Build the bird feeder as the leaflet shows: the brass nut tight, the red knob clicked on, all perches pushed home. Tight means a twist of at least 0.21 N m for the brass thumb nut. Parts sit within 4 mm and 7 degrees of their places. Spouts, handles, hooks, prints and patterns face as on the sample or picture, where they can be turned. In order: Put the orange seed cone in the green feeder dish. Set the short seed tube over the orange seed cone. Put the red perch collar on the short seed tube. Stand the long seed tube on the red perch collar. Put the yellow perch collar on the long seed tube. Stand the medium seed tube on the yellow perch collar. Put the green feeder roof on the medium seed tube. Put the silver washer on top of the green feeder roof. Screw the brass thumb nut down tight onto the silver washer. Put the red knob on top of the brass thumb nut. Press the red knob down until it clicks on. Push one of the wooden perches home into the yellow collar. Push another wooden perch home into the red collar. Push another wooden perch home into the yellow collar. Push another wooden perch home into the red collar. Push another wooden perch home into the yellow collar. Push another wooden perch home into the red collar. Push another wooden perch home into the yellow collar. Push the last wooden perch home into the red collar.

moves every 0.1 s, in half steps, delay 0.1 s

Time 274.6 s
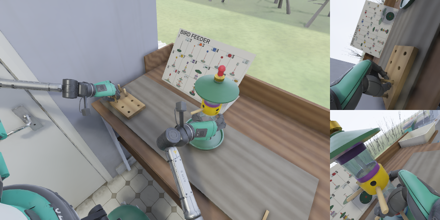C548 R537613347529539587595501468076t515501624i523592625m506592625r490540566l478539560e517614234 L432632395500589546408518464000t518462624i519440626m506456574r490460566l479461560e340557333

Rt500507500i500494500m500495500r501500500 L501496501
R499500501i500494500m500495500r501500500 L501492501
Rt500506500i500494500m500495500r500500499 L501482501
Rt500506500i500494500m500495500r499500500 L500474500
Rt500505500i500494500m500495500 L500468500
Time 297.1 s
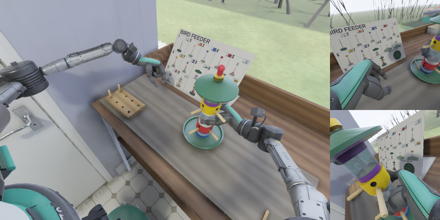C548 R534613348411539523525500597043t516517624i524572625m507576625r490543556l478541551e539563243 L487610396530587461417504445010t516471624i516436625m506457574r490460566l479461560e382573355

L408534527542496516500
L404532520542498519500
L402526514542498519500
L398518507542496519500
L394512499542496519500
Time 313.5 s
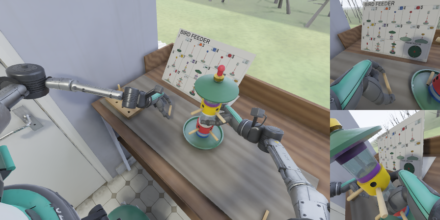C548 R534613347411539523525500597043t516516624i523572625m507576624r490543556l478541551e539563243 L498629372554584493488500401044t515493625i515413626m507455563r490458556l478458551e385575355

L435500521501450507500
L437500523501450507500
L437498523501450507500e503498500
L435498524501450507500e504496502
L438498524501450507500
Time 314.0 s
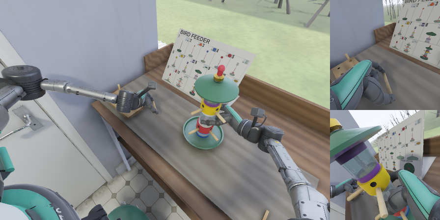C548 R534613347411539523525500597043t516516624i523572625m507576624r490543556l478541551e539563243 L480629379547586517532502405044t515493625i515413626m507455563r490458556l478458551e382576355

L442502523501452507500
L452508519500460506500
L462516515501470504500
L477522507500480503500t502488499r500499500
L489522502500490503500
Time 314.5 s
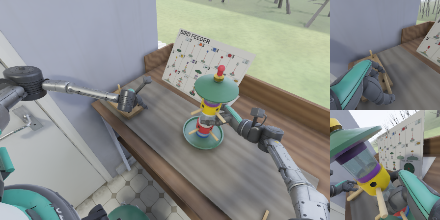C548 R534613347411539523525500597043t516516624i523572625m507576624r490543556l478541551e539563243 L466630385534588534564504424044t515493625i515413626m507455563r490458556l478458551e383577355

L496516501
L500512500
hold
L500502500
hold
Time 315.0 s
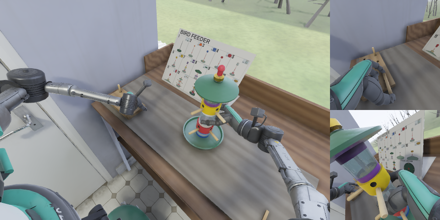C548 R534613347411539523525500597043t516516624i523572625m507576624r490543556l478541551e539563243 L464634385531588535568505426044t517493624i515413626m507455563r490457556l478458551e384579354

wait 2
L500502500
L500504500t499489500i501512500
L501506501
L501508501
L499508501499498499500
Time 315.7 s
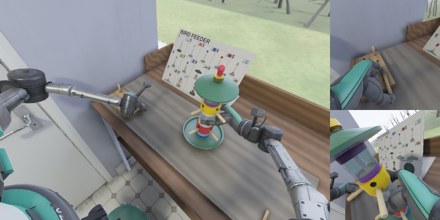C548 R534613347411539523525500597043t516516624i523572625m507576624r490543556l478541551e539563243 L464635385531588535568505426044t516493625i515413626m507455563r490457556l478458551e384579354

hold
L500504500500500500500
L500504500
hold
Rt501547483m498476490
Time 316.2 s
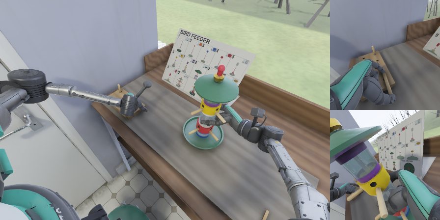C548 R534613347411539523525500597043t516516624i523572625m507576624r490543556l478541551e539563243 L464636385532588535568505427044t516493625i515413626m507455563r490457556l478458551e384579354

L500500500
hold
hold
hold
L500500500
hold
